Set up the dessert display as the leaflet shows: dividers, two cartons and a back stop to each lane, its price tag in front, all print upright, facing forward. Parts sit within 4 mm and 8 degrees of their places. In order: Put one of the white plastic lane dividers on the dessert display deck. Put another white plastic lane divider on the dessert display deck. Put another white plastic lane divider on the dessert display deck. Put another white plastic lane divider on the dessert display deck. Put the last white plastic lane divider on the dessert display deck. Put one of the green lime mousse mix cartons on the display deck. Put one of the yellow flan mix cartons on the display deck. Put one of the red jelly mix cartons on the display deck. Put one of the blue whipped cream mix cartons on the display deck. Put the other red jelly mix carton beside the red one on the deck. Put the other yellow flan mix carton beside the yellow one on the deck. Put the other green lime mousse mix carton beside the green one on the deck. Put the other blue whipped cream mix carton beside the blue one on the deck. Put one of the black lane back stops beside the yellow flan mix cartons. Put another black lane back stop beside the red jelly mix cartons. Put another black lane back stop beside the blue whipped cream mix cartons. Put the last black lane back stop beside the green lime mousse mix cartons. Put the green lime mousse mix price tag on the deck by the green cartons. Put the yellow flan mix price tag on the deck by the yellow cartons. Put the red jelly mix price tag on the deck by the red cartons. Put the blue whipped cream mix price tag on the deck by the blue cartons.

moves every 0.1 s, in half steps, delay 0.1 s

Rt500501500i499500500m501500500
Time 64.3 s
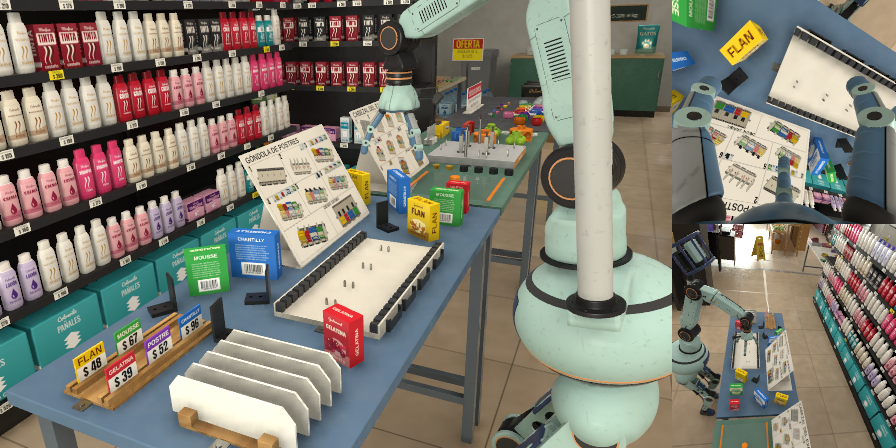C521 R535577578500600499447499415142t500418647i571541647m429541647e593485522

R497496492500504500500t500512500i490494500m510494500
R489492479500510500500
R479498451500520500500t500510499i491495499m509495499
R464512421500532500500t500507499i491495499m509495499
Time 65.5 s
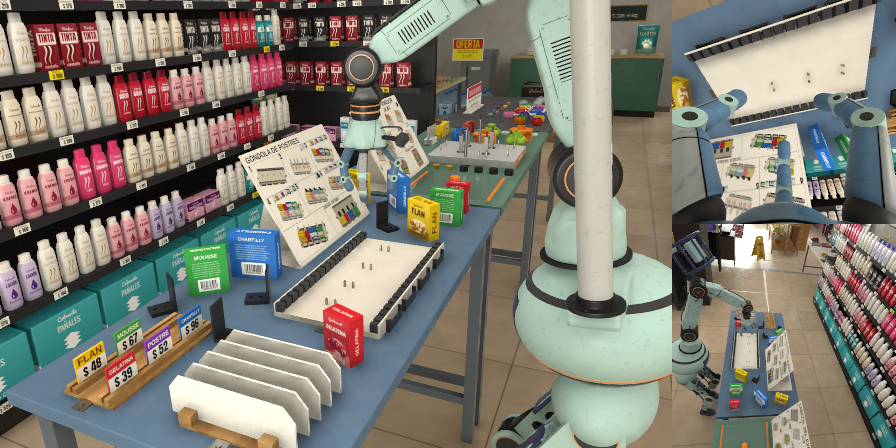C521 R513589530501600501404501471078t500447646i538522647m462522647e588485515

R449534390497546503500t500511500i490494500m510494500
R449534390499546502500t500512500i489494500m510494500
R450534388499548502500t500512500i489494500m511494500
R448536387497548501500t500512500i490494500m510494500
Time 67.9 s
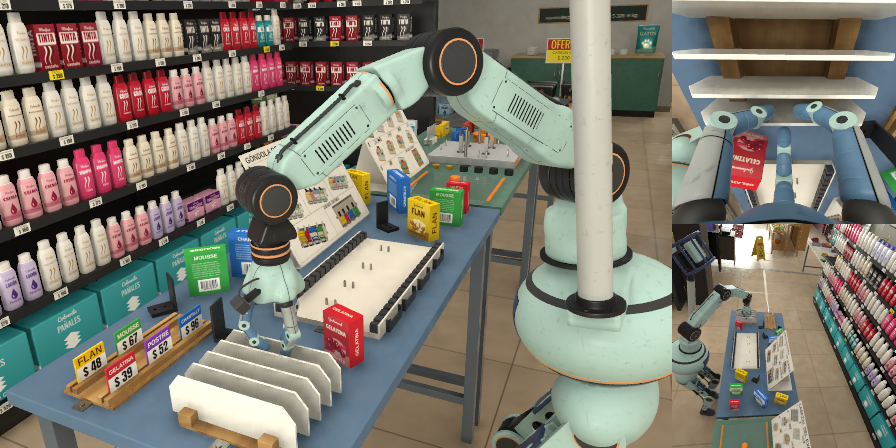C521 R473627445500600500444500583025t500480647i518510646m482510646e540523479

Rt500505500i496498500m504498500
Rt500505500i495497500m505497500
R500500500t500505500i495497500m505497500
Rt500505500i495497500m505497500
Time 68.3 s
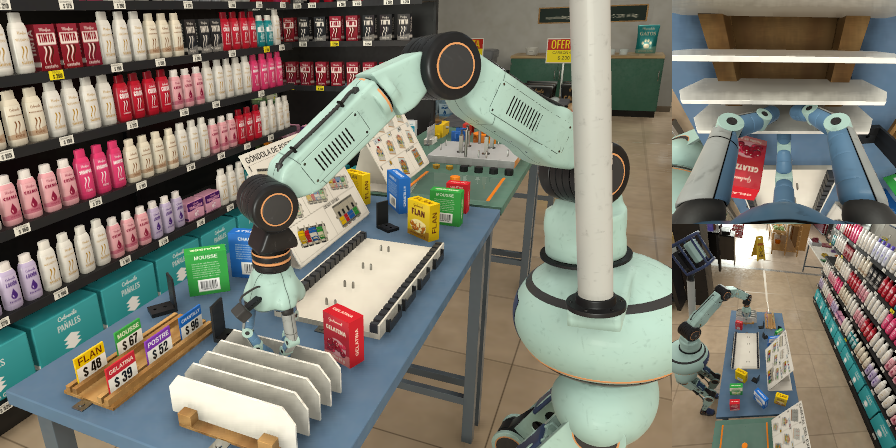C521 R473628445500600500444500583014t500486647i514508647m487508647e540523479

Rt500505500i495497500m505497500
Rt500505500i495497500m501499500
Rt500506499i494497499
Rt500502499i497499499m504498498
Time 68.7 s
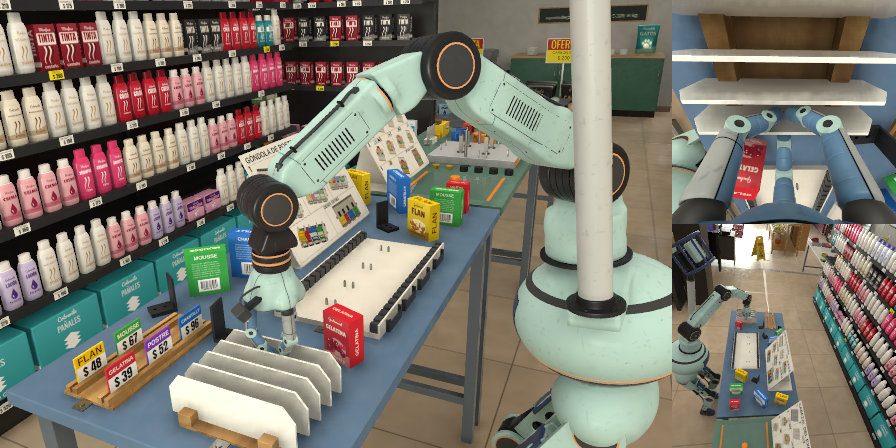C521 R473628445500600500444500583004t500492647i508504647m489507648e540523479

Rt500509495i489494493m515492492
Rt500516490i480489485m524486484
R500496500t500521486i475486479m529483478
R500478500
R500454500
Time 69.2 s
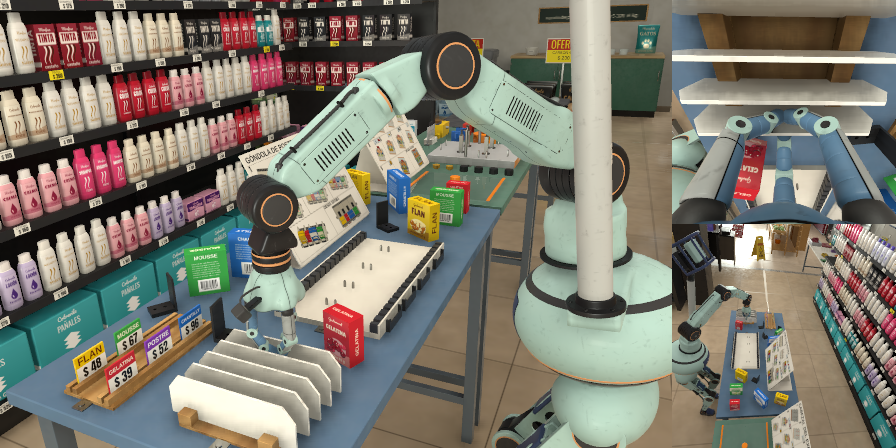C521 R473627445500600500444500583000t500494646i505503646m491506647e541522479

R500424500
R502402505
R514402531
R527418562
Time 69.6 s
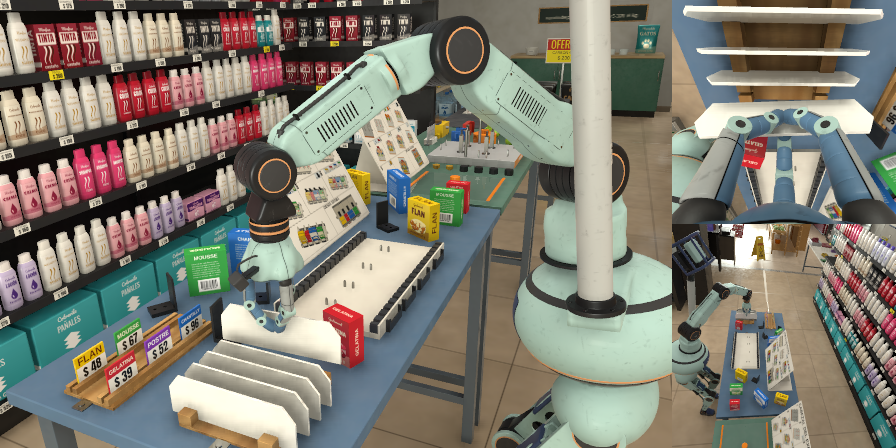C521 R473613445500600500444500583000t500494646i506502645m491506647e545516481

R539450593
R549482610503502499500
R553502616
R552510615
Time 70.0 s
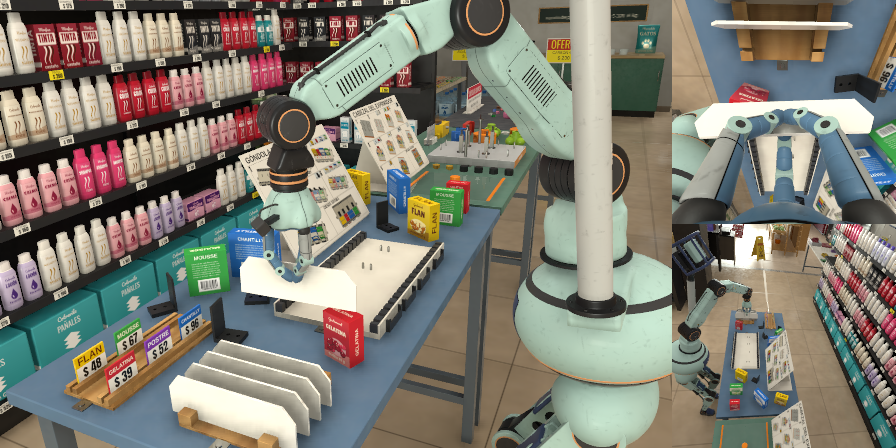C521 R483602466500600501444499583000t500494646i506502645m491506647e557501495

R553514617
R553516617
R552516613
R553514616503500497500
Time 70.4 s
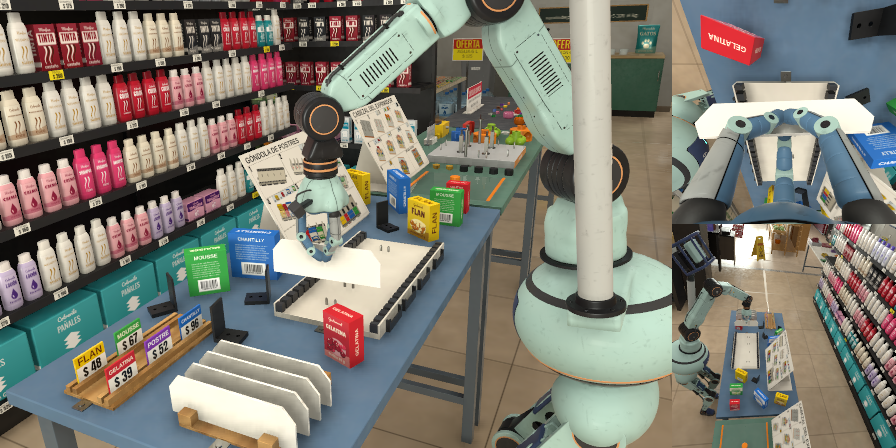C521 R493604488500600501444499583000t500494646i506502645m491506647e564495504

R553514616
R553514616
R553514616
R552514615
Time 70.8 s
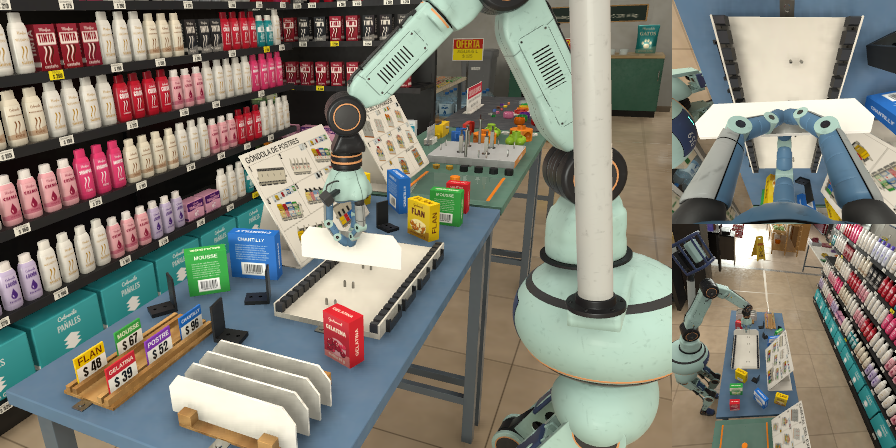C521 R507608516500600501444499583000t500494646i506502645m491506647e574490514

R552514615
R551514617
R552516615503500497500
R552516615
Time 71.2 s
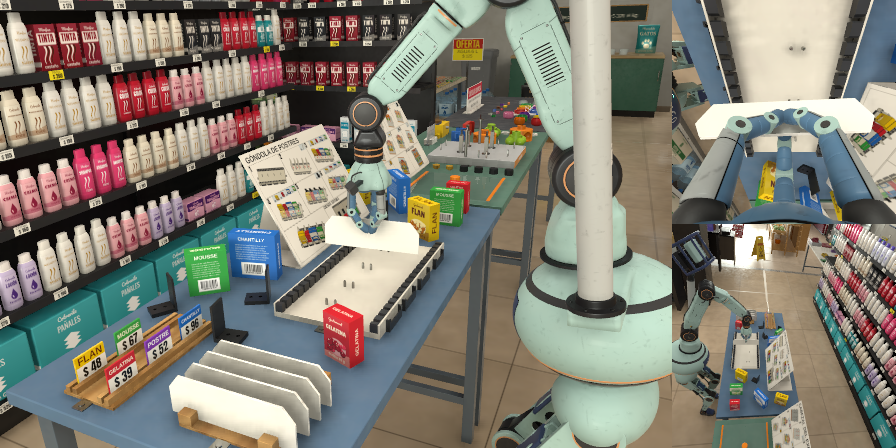C521 R518611541500600501444499583000t500494646i506502645m491506647e578490521

R553516617
R551516617
R548516607
R543516594
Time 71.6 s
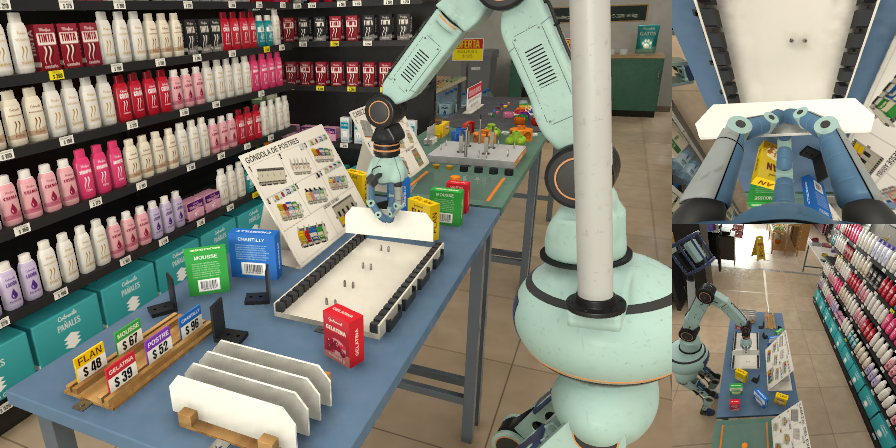C521 R530615565501600502444499583000t500494646i506502645m491506647e579491530

R531522570
R517524543
R507516520503500499500
hold
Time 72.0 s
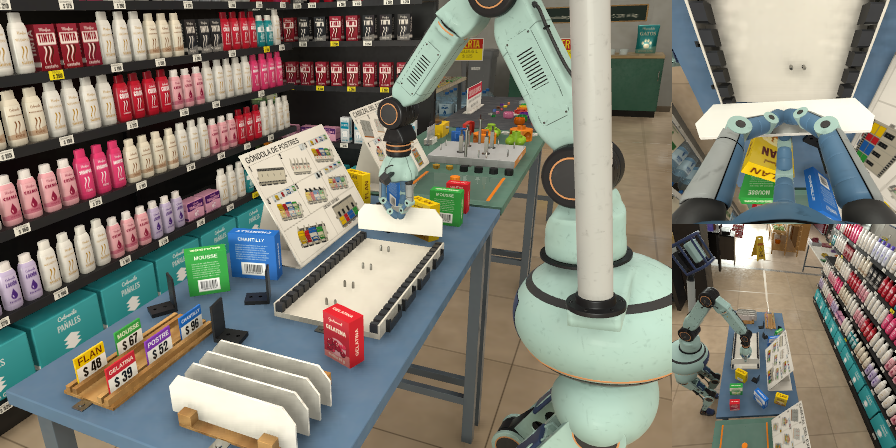C521 R536619578501600502444499583000t500494646i506502645m491506647e578494535

hold
hold
R497504497503504497500
R493510495504508495500
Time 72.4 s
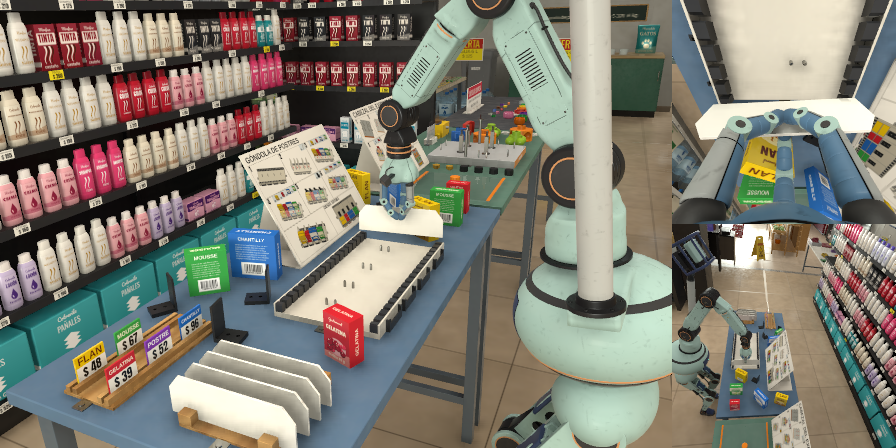C521 R536619578502600503445498583000t500494646i506502645m491506647e577494535

R495516496503508497500
R498518499501504498500
R497512501
R495506502
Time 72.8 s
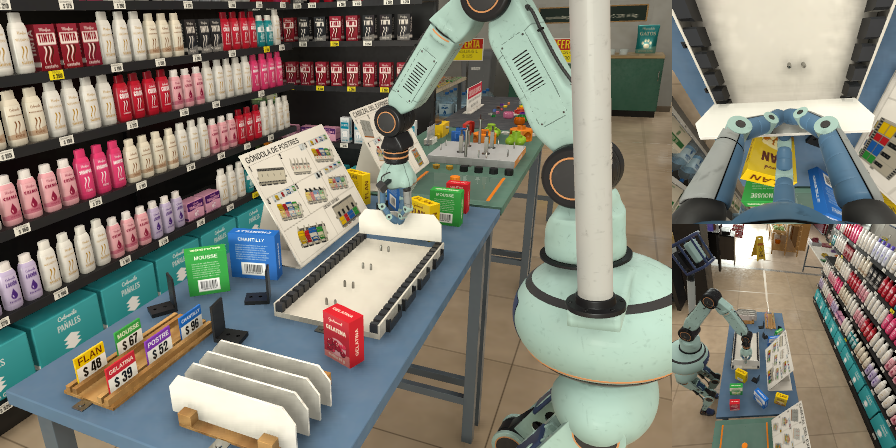C521 R535623578504600505448498586000t500494646i506502645m491506647e575496536

R497508501501500503500
R501514498500500504500
R503518499502500505500
R505520498502500505500
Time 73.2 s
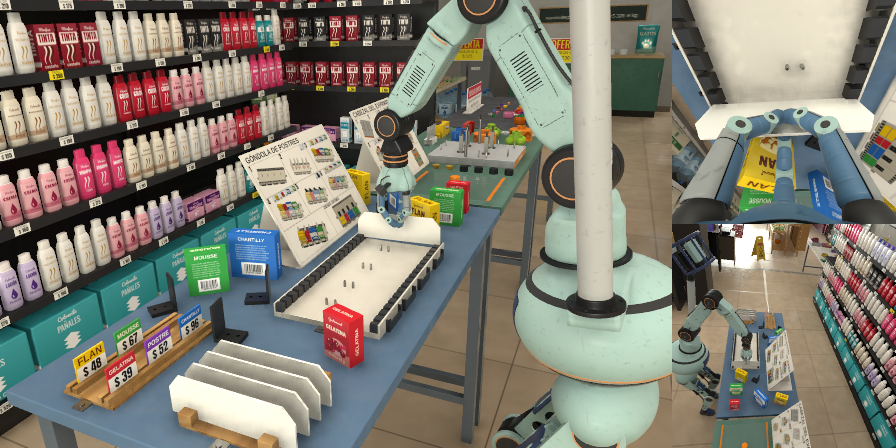C521 R535624578503600505448497586000t500494646i506502645m491506647e574496537

R503514499
hold
hold
hold
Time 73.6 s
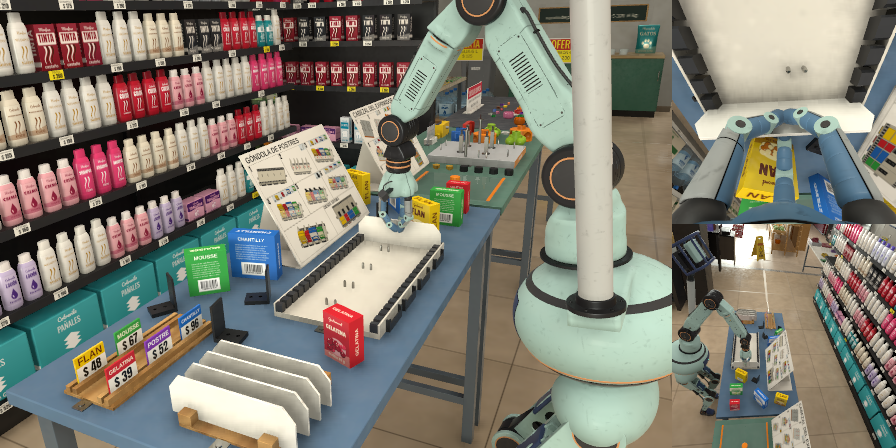C521 R535627578501600506448495586001t500493646i506502646m490506647e574497538

Rt500515491i481490486m521487485
Rt500505497i493496496m508495496
Rt500499500i501500500m499500500
Rt500497500i503502500m497502500
Rt500496500i504503500m496502500
Rt500492500i507505500m494504499
Rt500492500i507505501m495503499
Rm498501499
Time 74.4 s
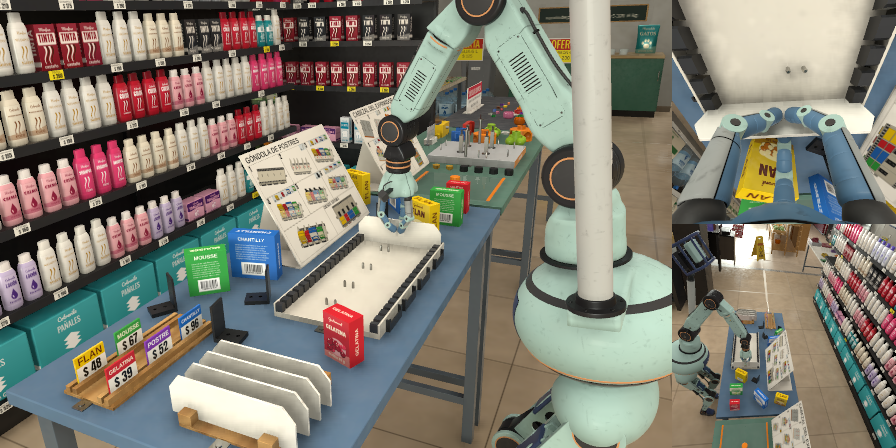C521 R535627578501600506448495586010t500488646i510505646m487508647e574497538

hold
hold
R500496500
R500478500
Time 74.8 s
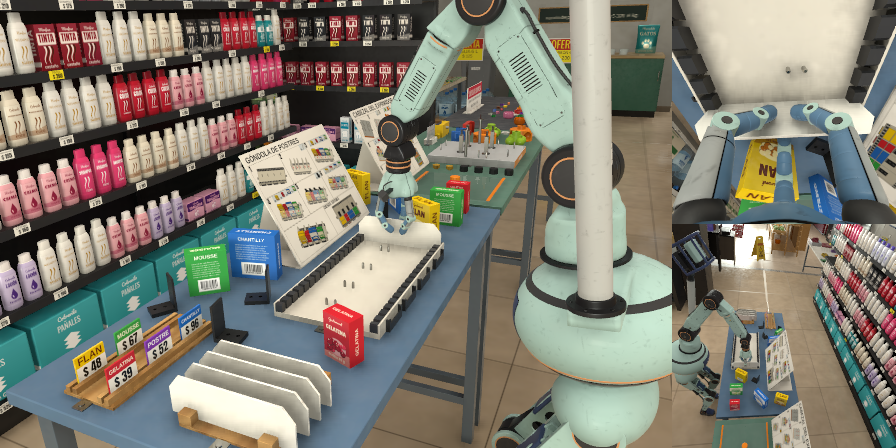C521 R535627578501600506448495586020t500482646i515508647m484510646e574497538

R499458497t500497500i502502500m498501500
R494448487
R486450469
R468468434
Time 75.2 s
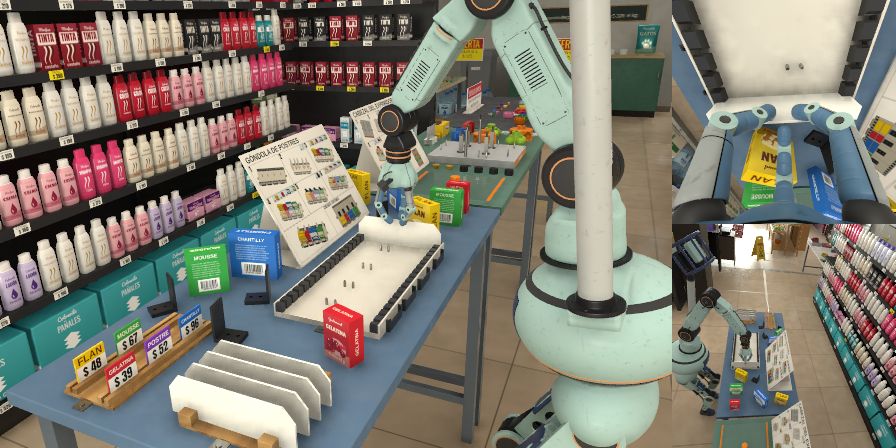C521 R534618576500600506448495585024t500480646i517510647m483510646e579492532

R454488403498498499500i501500500
R448496387
R446498386
R446500386497498501500
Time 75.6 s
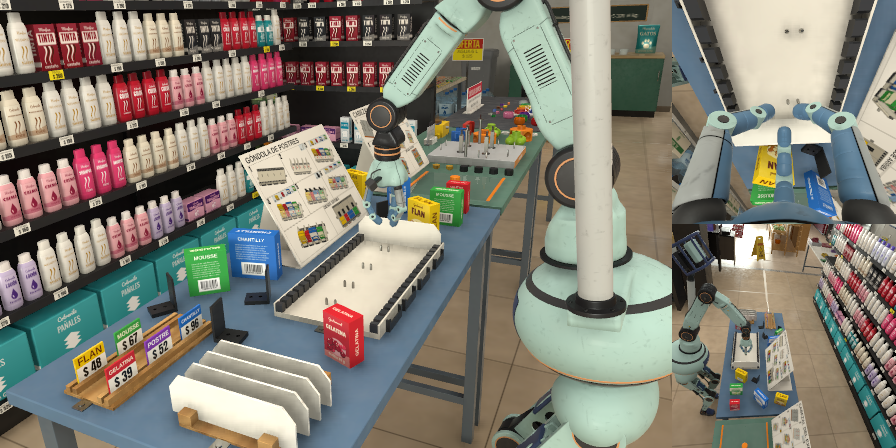C521 R524615555501600506448495585025t500479646i518510647m482511646e577491524

R447502384
R445502382496500500500
R447500384496500500500
R447500384
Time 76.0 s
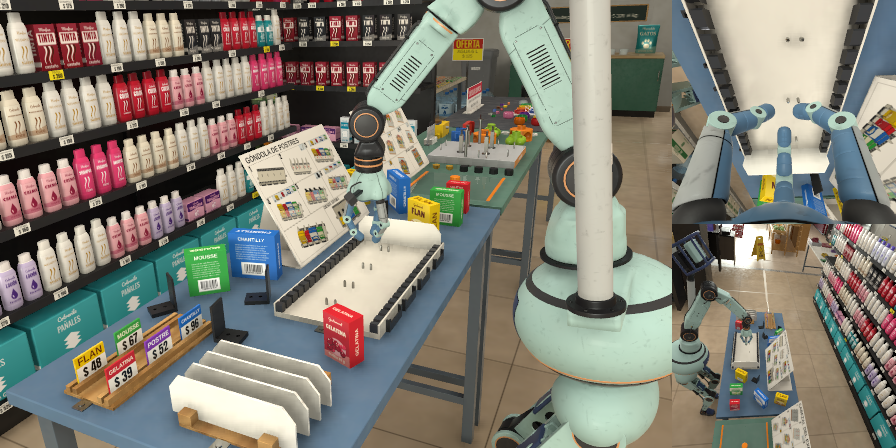C521 R514615534501600505447496585025t500479646i518510647m482511646e573491518

R447502384495498502500
R447502384
R445502384
R444502386
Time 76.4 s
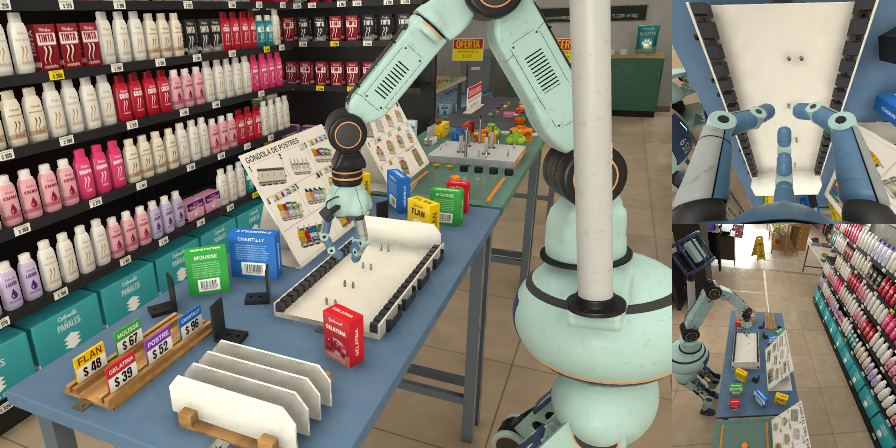C521 R501615506501600504446497584025t500479646i518510647m482511646e564496508

R446502386497498501500
R447502384
R447502384496498500500
R447500384
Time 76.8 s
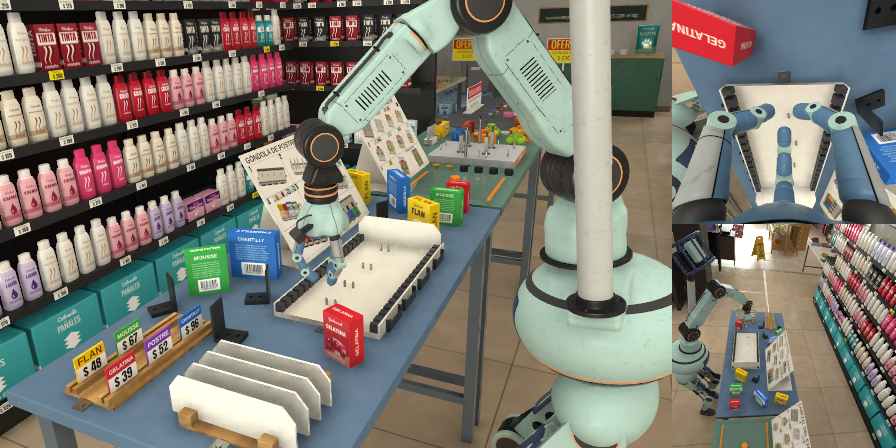C521 R489615481501600503446498584025t500479646i518510647m482511646e554503497

R446500386
R447502384497500503500
R447504384
R451504395497498501500
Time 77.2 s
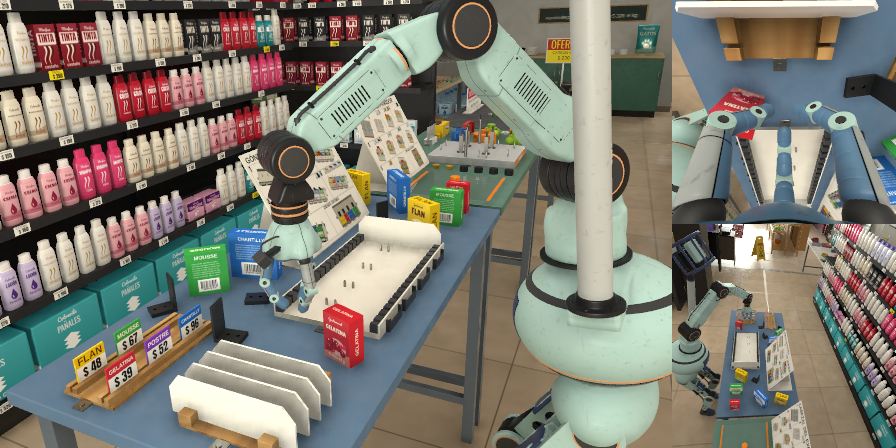C521 R477615456500600501445499584025t500479646i518510647m482511646e546514485

R457506406
R467514431
R480518458
R492512482
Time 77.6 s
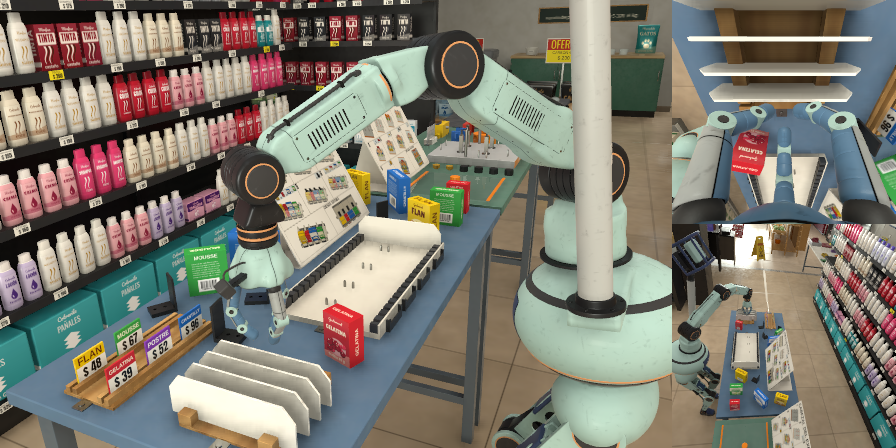C521 R469617439501600501444500583025t500479646i518510647m482511646e540524476

hold
R499500502
hold
hold
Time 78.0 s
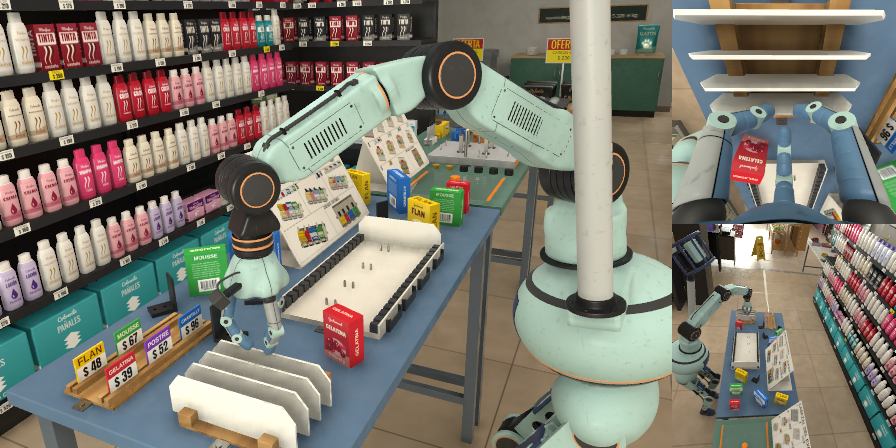C521 R468618437500600500444500583025t500479646i518510647m482511646e540526475

hold
R506510502497496501500
R511520504497494501500
R509528504
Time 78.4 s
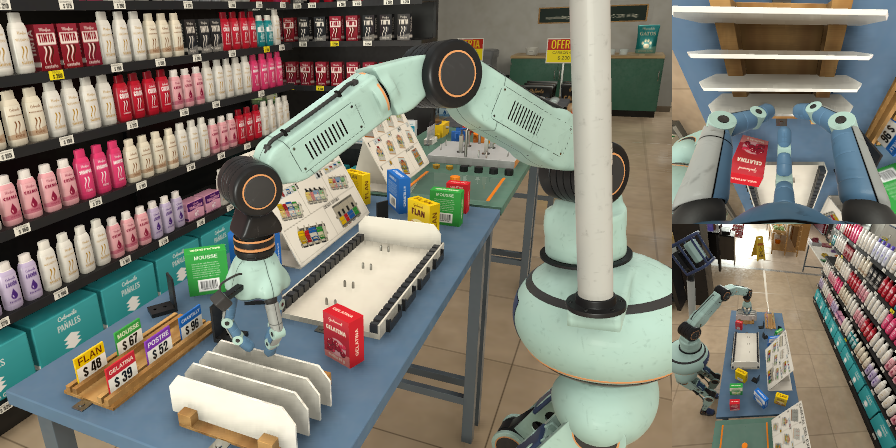C521 R469620437500600499442500582025t500479646i518510647m482511646e540525476

R504534501
R500538500
R500530500t500504500i496498500m504497500
R500518500
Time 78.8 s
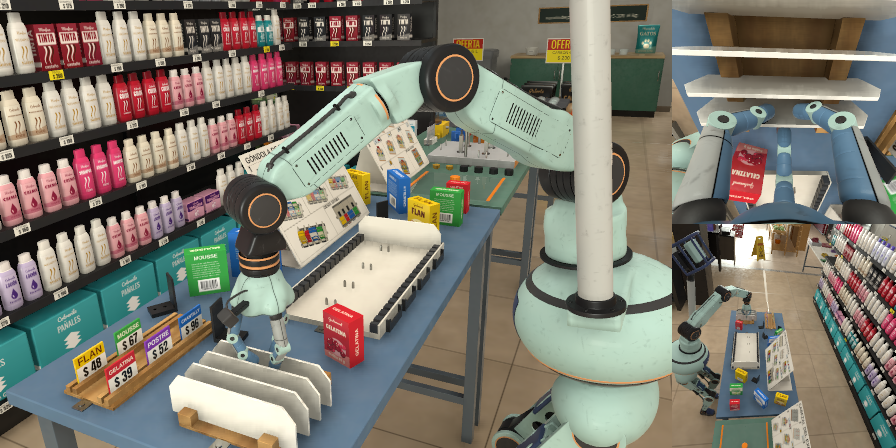C521 R469627437500600499442500582024t500480646i517510647m483510646e539528475

Rt500504500i495498500
Rt500504500i495497500m504497500
Rt500504500i495497500m504498500
Rt500504500i495497500m504498500
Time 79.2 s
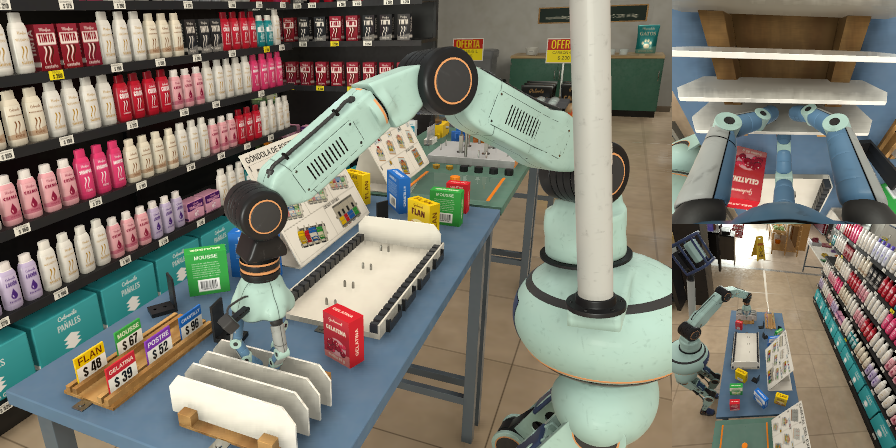C521 R469628437500600499442500582012t500486646i512507647m488507647e538528475

Rt500504501i495497500m504498500
Rt500504501i495497500m504497500
Rt500505500i499500499m500500499
Rt500506499m500500499
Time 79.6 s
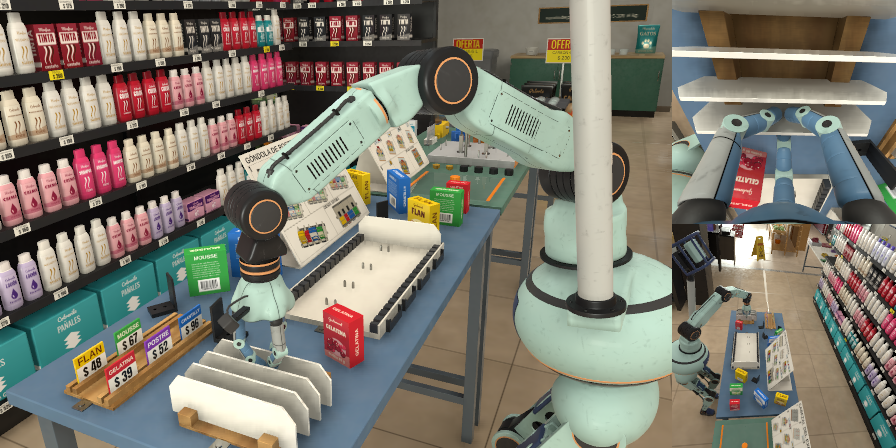C521 R469628437500600499442500582006t500489648i508504648m490506648e538528475

Rt500503498i496499498m504498498
Rt500509495i487493493m514492493
Rt500514491i480488487m521487487
Rt500515491i480489487m522487486
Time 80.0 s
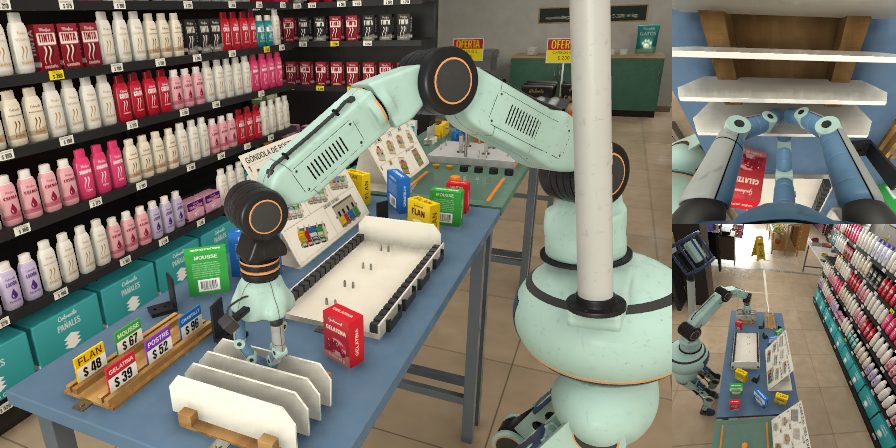C521 R469628437500600499442500582001t500492646i506502646m490506647e538528475

R500496500i481490487
R500476500t500515491i481490486m522488485
R500452500i480489486m522487485
R500420500i480489485m522487484
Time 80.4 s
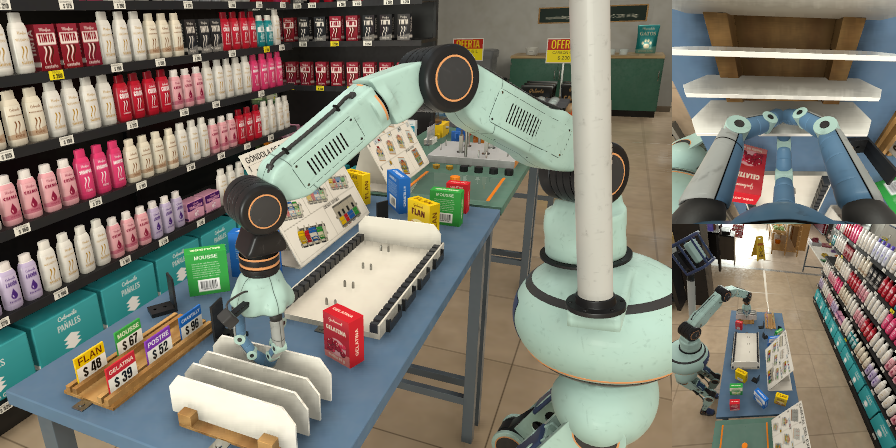C521 R469623437500600499442500582000t500492646i505502646m491505647e540526475

R502398505t500516490i479489485m523487484
R516398536t500518488i477488482m525486481
R532418571t500520487i475487480m527485479
R545448599501500498500
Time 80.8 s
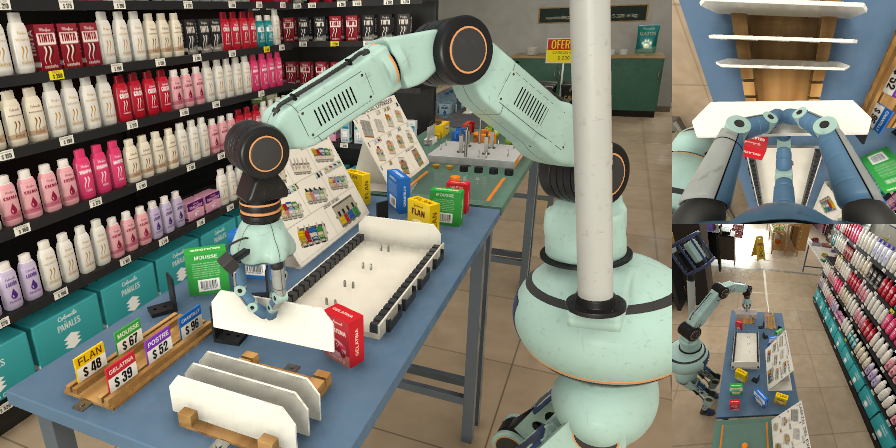C521 R472605443499600499442500582000t500493646i505502646m491505647e544518479

R552478615
R554498620503502497500
R556504621
R554508620
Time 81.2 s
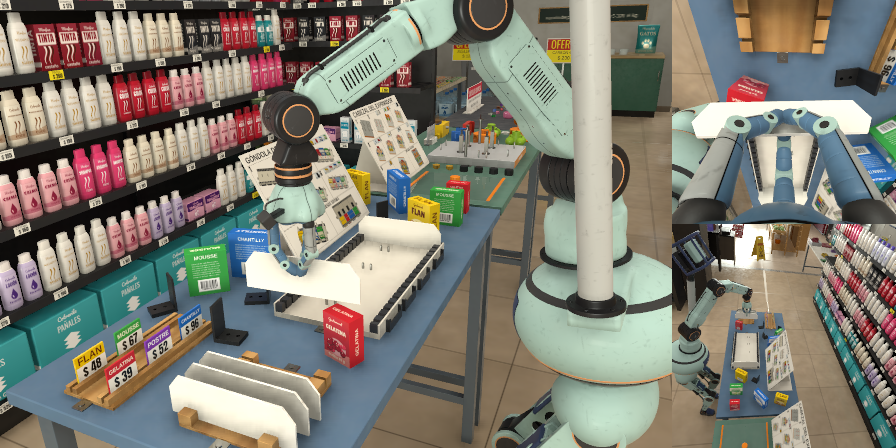C521 R483601467500600500443500582000t500493646i505502646m491505647e555503493

R555508623
R555508623
R555508623503500499500
R554508620503502497500
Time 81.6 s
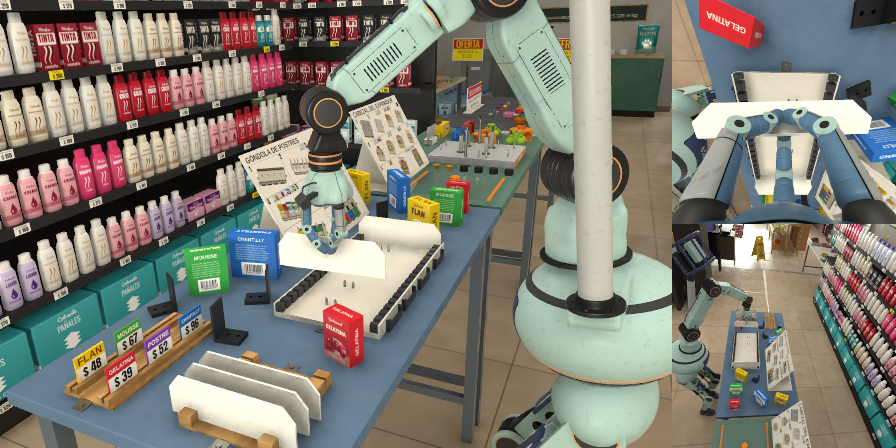C521 R497603496500600500443500582000t500493646i505502646m491505647e569493507

R553508617
R554508620
R555506623504500500500
R554506620
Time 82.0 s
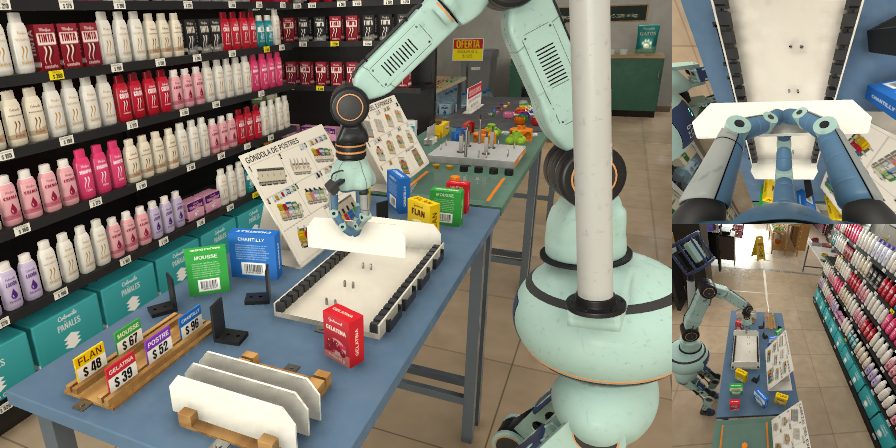C521 R509604522500600501444499583000t500493646i505502646m491505647e577489515

R554510620503500497500
R552514619
R549520611
R541532591503502499500
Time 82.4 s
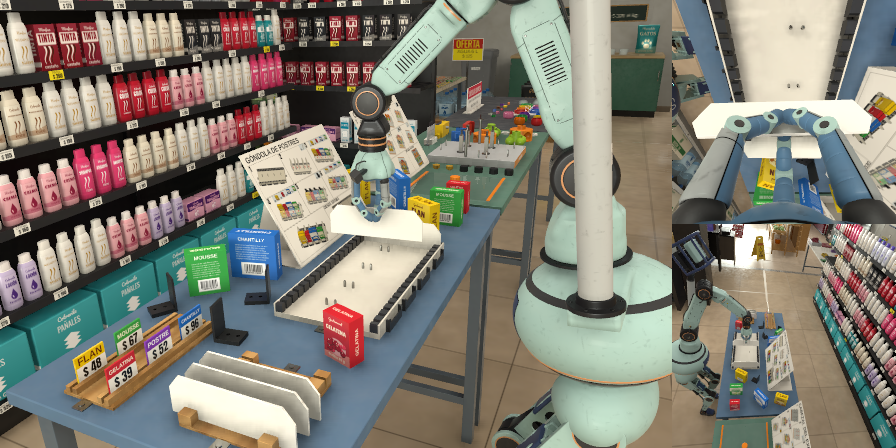C521 R521607547501600501444499583000t500493646i505502646m491505647e581489521

R529546567
R514554536
R504552512
R500530500
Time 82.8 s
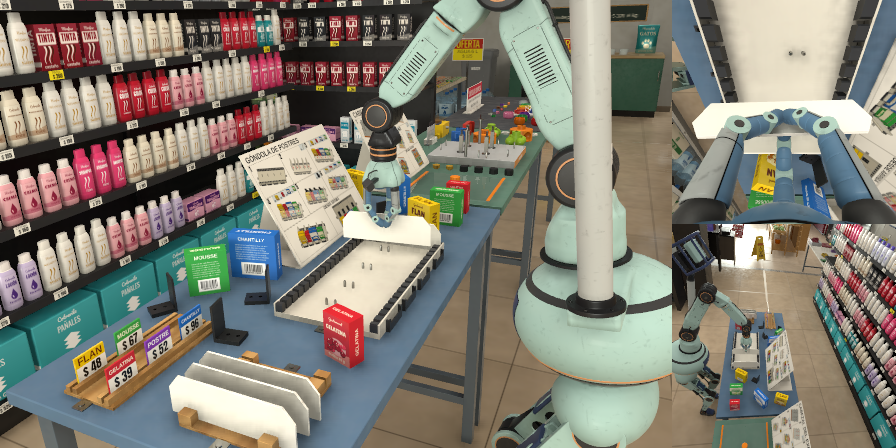C521 R525618556501600502445499583000t500493646i505502646m491505647e576492527

hold
R500500500
hold
hold
hold
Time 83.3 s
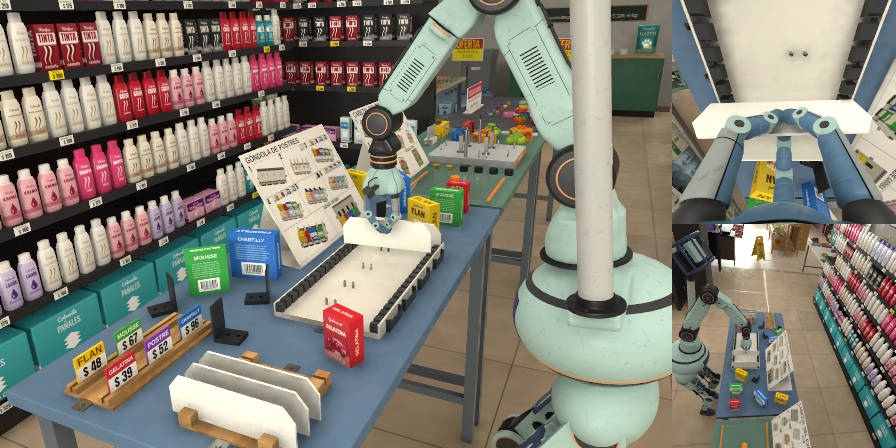C521 R525619556501600503445499583000t500493646i505502646m491505647e575492527

R496506499503500499500
R493514497503502497500
R494518498
R498516499
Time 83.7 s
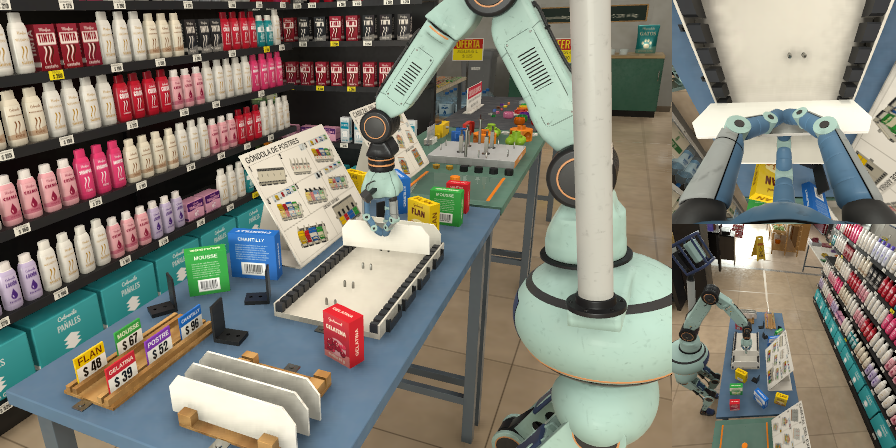C521 R524622556503600504445498584000t500493646i505502646m491505647e573494527

R497510501
R495506502
R497510501501500503500
R502514501
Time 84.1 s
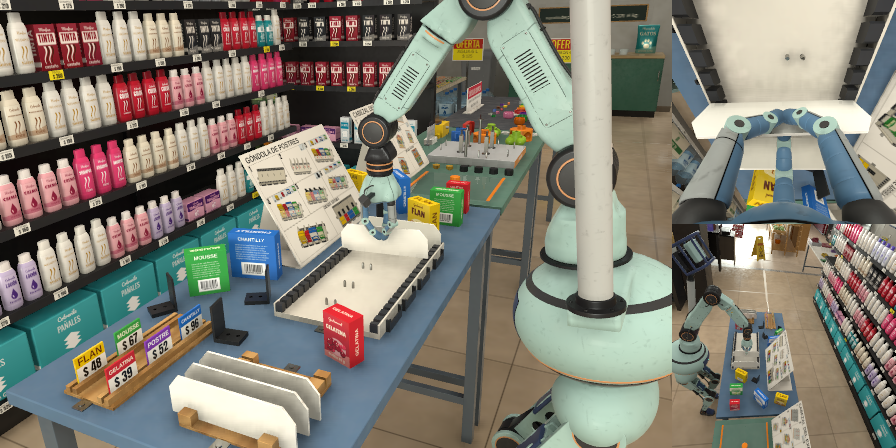C521 R523624556502600504445498584000t500493646i505502646m491505647e571495528

R503518499502500505500
R503520497502500505500
R503514499
hold
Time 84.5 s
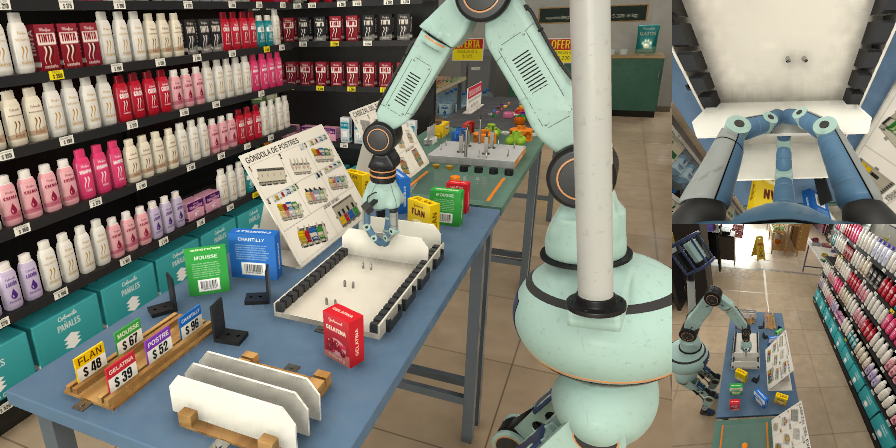C521 R524627556500600506446495584000t500493646i505502645m491505646e570495529

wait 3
Rt500515491i481490486m521488486
Rt500505497i493496496m508496496
Rt500499500i501500500m499500500
Rt500497500i503502500m497502500
Rt500496500i504503500m496502500
Rt500493500i508506500m494504499
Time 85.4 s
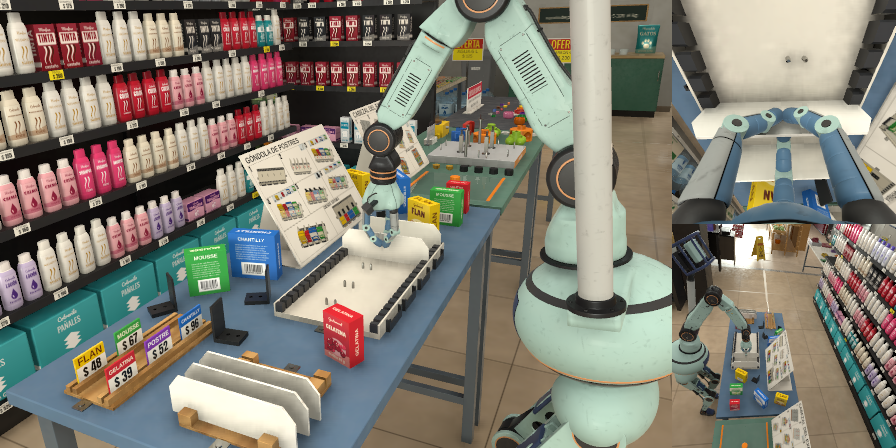C521 R524627556500600506446495584007t500489646i508503646m487507647e570495529

Rt500493500
Rm498502500
Ri503502501
hold
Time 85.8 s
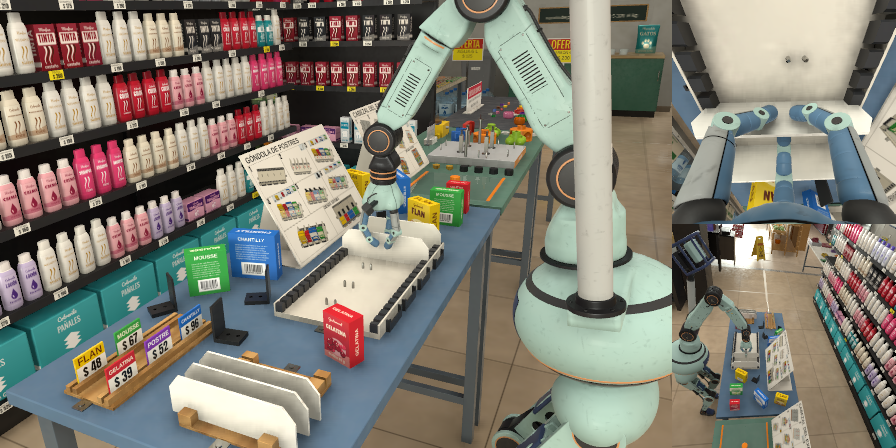C521 R524628556500600506446495584020t500483646i515508646m484510647e570495529

R500496500m501499500
R500476500t500500501
R497456497t500497501i502502500m498501500
R490448481
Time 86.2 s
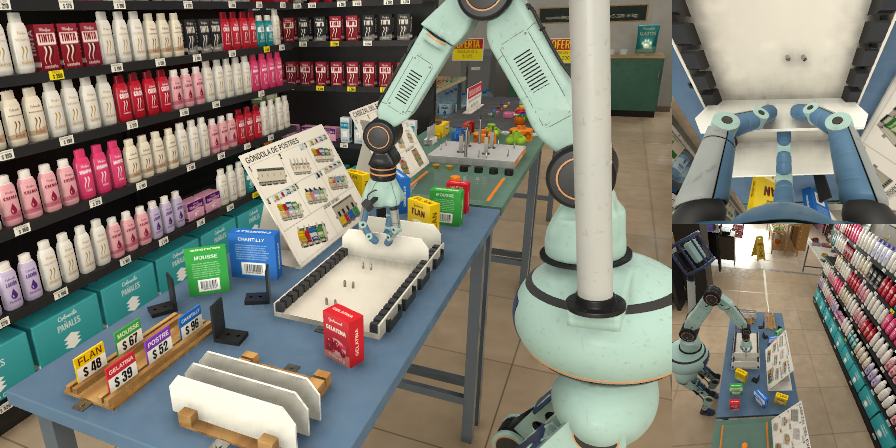C521 R524624556500600506446495584020t500482647i515508647m484509647e572495528

R480452458
R464468421i501501500
R450488392498500499500
R444498379
